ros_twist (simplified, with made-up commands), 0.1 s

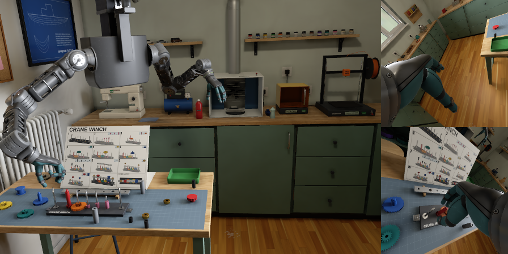R 384 -527 137, 0 0 -100, -17 99 0, 36, tips 15 21 124, 24 72 125, 6 72 125, -10 40 66. L 303 438 309, 0 0 -100, -100 0 0, 96, tips 15 12 123, 21 -106 124, 4 -106 125, -13 -107 122. Base. Camera 1612 -774 660, -76 59 -28, 63 78 -5

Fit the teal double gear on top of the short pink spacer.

right_twist: {linear: {x: -0.104, y: -0.161, z: -0.019}, angular: {x: -0.01, y: 0.01, z: -0.73}}
right_gripper: {position: 0.036}
right_thumb: {thumb_x: 0.000, thumb_y: 0.000, thumb_z: 0.000}
right_index: {index_x: 0.000, index_y: 0.000, index_z: 0.000}
right_middle: {middle_x: 0.000, middle_y: 0.000, middle_z: 0.000}
right_ring: {ring_x: 0.000, ring_y: 0.000, ring_z: 0.000}
left_twist: {linear: {x: 0.000, y: 0.000, z: 0.000}, angular: {x: 0.00, y: 0.00, z: 0.00}}
left_gripper: {position: 0.096}
left_thumb: {thumb_x: 0.000, thumb_y: 0.000, thumb_z: 0.000}
left_index: {index_x: 0.000, index_y: 0.000, index_z: 0.000}
left_middle: {middle_x: 0.000, middle_y: 0.000, middle_z: 0.000}
left_ring: {ring_x: 0.000, ring_y: 0.000, ring_z: 0.000}
cmd_vel: {linear: {x: 0.000, y: 0.000}, angular: {z: 0.00}}
